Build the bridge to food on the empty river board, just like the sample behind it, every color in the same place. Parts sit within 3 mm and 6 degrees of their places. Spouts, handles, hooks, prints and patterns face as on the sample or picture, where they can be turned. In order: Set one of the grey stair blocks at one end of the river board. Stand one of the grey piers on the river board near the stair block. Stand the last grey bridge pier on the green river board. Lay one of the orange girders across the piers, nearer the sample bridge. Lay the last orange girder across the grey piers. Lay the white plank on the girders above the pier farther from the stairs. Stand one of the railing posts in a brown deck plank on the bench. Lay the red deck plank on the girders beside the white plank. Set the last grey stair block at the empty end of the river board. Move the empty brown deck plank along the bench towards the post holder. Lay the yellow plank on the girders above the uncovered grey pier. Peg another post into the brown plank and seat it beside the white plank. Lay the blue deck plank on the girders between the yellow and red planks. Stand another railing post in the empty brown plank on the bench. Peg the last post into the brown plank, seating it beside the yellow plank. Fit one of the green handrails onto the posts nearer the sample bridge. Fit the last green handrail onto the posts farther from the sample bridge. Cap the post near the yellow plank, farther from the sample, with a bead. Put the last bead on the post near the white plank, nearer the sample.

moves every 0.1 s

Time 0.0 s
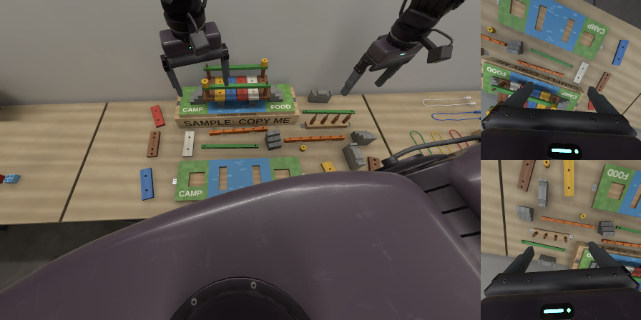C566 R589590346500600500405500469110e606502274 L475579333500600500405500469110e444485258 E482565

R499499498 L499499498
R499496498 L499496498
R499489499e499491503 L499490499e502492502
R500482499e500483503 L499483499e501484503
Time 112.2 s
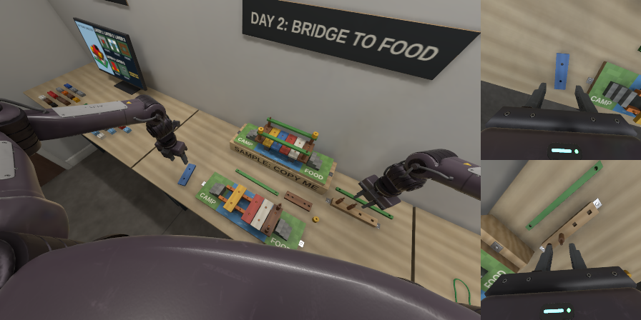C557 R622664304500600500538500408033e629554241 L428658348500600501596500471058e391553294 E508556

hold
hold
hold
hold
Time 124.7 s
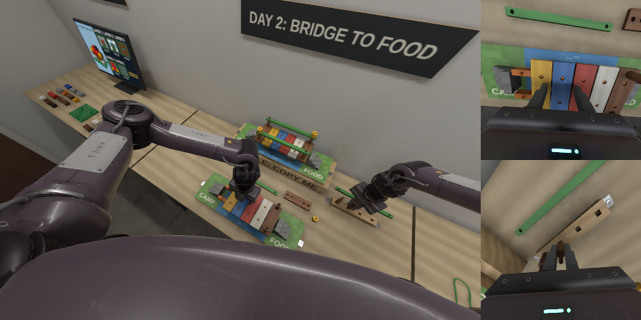C557 R620677303500600500538500408014e627558246 L503666307500600500586500448053e435567313 E508556

R496478499 L480492528500481500500
R490469500 L474495539500473500500
R484462500 L469499546500468500500
R477466501 L467501548500466500500
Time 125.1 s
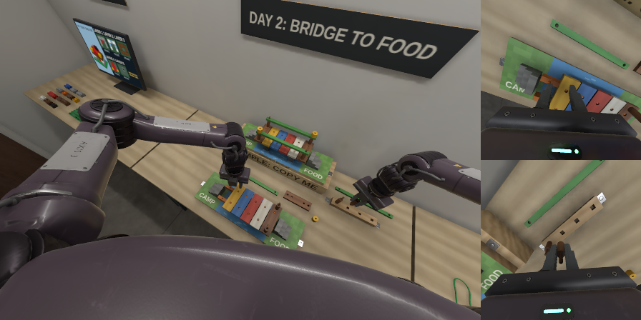C557 R616664304500600501538501408014e629555241 L492664324500600500599500486033e425565312 E508556

R470477501e499493507 L467503548501466500500
R461495502e496498519 L468505548501466500500
R453512503e493502528 L468506549500467500500
R450523503 L469506549500467500500
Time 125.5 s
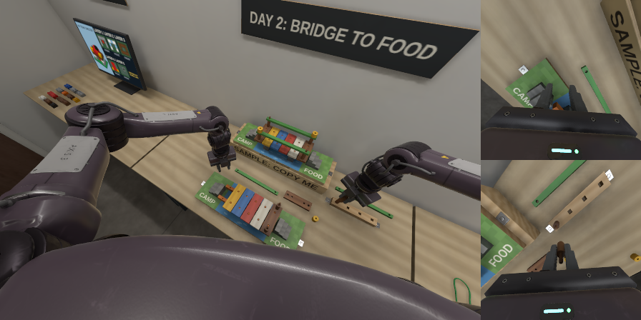C557 R600661305500600500538500408014e627554247 L478666346500600500593500538033e420567310 E508556

R450526503 L469505548501467500500
R454526502501500500500 L471506543501469500500
R462523501 L474504538501473500500
R475519500 L480502527501480500500
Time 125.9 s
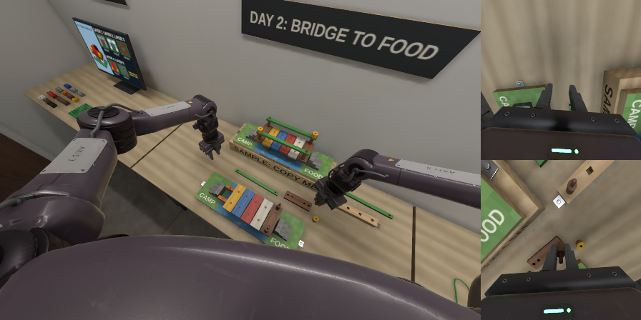C557 R581673306501600500538500408014e622560261 L465669366500600500565500576033e425569311 E508556

R487514500 L487501517501487500500
R495507499 L494500507500494500500
hold
L500499498
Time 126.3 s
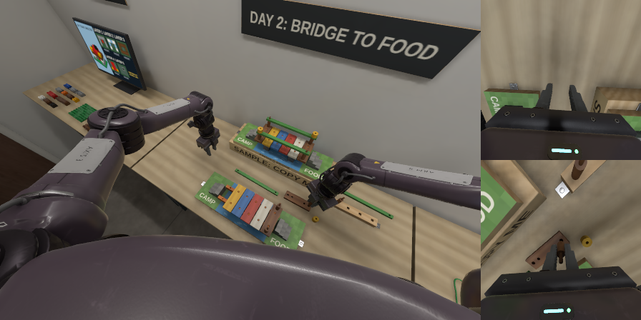C557 R577677306500600501538500408014e619562264 L462669371500600500555500583033e428570311 E508556

hold
hold
R500502500
R500504499
